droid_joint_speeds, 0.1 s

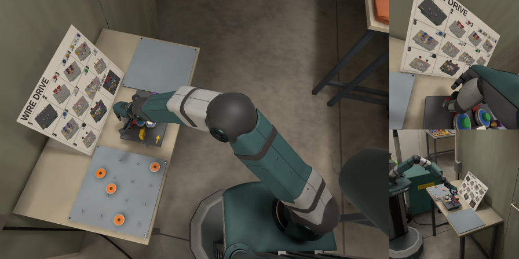R joints -55 49 91 2 16, 415 558 954, -12 12 -99, 73 68 -1, 21, tips 16 21 125, 15 71 125, 6 44 74. Torso joints 728. Base. Camera 13 329 1827, 39 -5 -92, -1 -100 5

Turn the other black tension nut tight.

[0.13, 0.04, -0.03, -0.05, -0.05, 0.82, -0.017, -0.019, 0.008, 0.000, 0.000, 0.000, 0.000, 0.000, 0.000, 0.000, 0.000, 0.000, 0.00]
